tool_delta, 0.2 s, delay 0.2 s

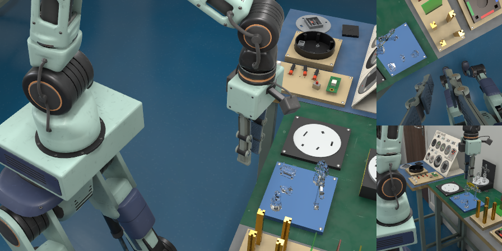R 106 781 762, -1 100 0, -58 -1 -81, 26. Base. Camera 1034, -1 69 73, 100 2 0

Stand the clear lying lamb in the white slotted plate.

R524403512500501503500
